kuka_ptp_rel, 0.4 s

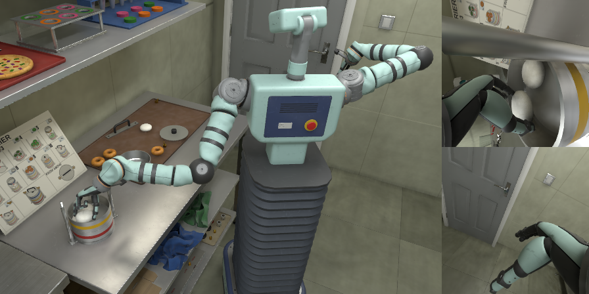R joints 103 103 -105 123 -133 63 -98, 456 -384 1169, 22 27 -94, 77 -63 0, 81, tips 13 -10 103, 18 89 104, 3 90 105. L joints -45 21 78 83 40 -63 2, -259 753 961, -55 15 -82, -27 -96 0, 37, tips 13 -5 105, 13 -71 105, 6 -38 52. Torso joints 360. Base. Camera -1177 403 1884, 81 -10 -57, -9 -99 4

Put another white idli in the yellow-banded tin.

L: PTP_REL {A1 1.50, A2 -0.45, A3 -1.34, A4 -2.94, A5 -2.77, A6 4.08, A7 -1.02}
L: GRIP(21.8)
L: SET_thumb({thumb_x -0.4, thumb_y 2.3, thumb_z 0.2})
L: SET_index({index_x 0.6, index_y -2.4, index_z 0.0})
